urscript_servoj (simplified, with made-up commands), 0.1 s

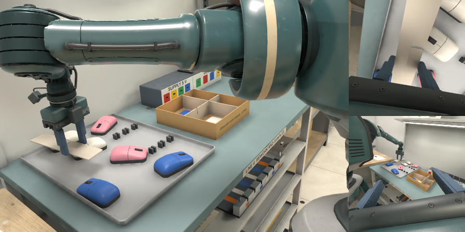R joints 6 43 25 118 -46 88 -69, 327 -240 323, 4 100 -7, 93 -1 38, 110. L joints 60 104 -82 90 -83 69 45, 274 624 79, 1 0 -100, 86 -52 0, 51. Torso joints 446. Base. Camera -413 337 455, 91 2 -41, -1 -100 -7
right: servoj([0.0988, 0.7575, 0.4366, 2.0613, -0.7956, 1.5389, -1.2109])
right: rq_move(0)
left: servoj([1.0510, 1.8077, -1.4257, 1.5754, -1.4510, 1.2040, 0.7826])
left: rq_move(136)
set_torso([0.446])
set_base([0.000, 0.000, 0.0000])

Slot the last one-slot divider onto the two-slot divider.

right: servoj([0.1001, 0.7577, 0.4343, 2.0597, -0.7967, 1.5387, -1.2115])
left: servoj([1.1346, 1.7672, -1.3633, 1.6671, -1.5649, 1.3972, 0.9224])
left: rq_move(142)
set_base([0.000, 0.000, 0.0001])
